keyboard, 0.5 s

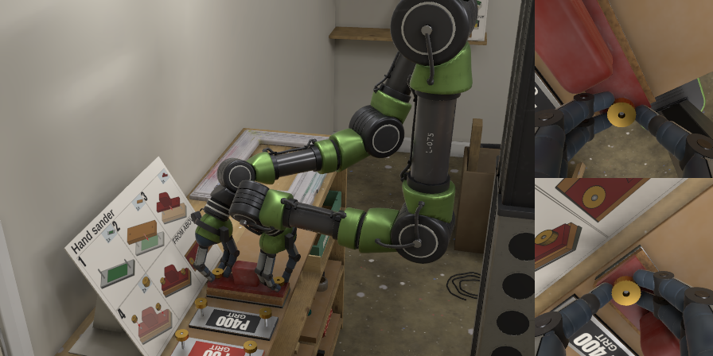R -141 859 1234, 0 100 -1, 74 0 67, 18, tips 0 -18 145, 12 18 146, -12 17 147. L 0 859 1198, 0 100 0, 75 0 66, 18, tips 0 18 145, 12 -18 147, -12 -17 147. Base. Camera 1781, -1 45 89, 100 3 0

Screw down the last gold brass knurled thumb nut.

R> d2 r1 q45 z8 thumb 0 -4 0 index 0 4 0 middle 0 4 0 L> a1 r1 w1 q45 z8 thumb 0 4 0 index 0 -3 0 middle 0 -4 0
